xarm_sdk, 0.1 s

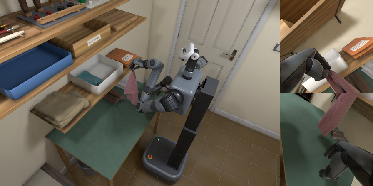R 332 -237 70, 3 1 -100, 83 56 3, 46, tips 17 15 124, 26 78 124, 6 78 125, -15 78 121. L 475 -13 504, 47 -2 -88, -88 2 -47, 0, tips 16 -36 124, 24 -52 125, 6 -50 125, -13 -48 121. Base. Camera -58 998 1365, 29 -64 -71, -88 -47 7
right.set_servo_cartesian([332.4, -236.6, 69.8, 178.0, 0.4, 123.9])
right.set_gripper_position(408)
right.move_thumb(17.1, 15.4, 123.6)
right.move_index(26.4, 77.8, 124.4)
right.move_middle(5.6, 78.1, 124.6)
right.move_ring(-15.4, 78.3, 121.2)
left.set_servo_cartesian([474.8, -12.6, 504.3, -152.1, -0.6, -91.6])
left.set_gripper_position(0)
left.move_thumb(16.4, -35.6, 124.1)
left.move_index(23.9, -52.0, 125.4)
left.move_middle(5.6, -50.2, 125.2)
left.move_ring(-12.6, -47.9, 121.3)
base.move(0.0, 0.0, 0.0)

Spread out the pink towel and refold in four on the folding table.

right.set_servo_cartesian([348.5, -221.0, 72.3, 177.6, 0.7, 120.9])
right.move_thumb(17.0, 15.6, 123.6)
right.move_middle(5.6, 78.6, 124.6)
right.move_ring(-15.5, 78.6, 121.2)
left.set_servo_cartesian([475.8, 4.8, 482.7, -154.2, -0.4, -93.4])
left.move_thumb(21.6, -70.6, 106.6)
left.move_index(21.9, -28.0, 114.4)
left.move_middle(5.6, -38.9, 118.9)
left.move_ring(-12.6, -48.1, 121.3)
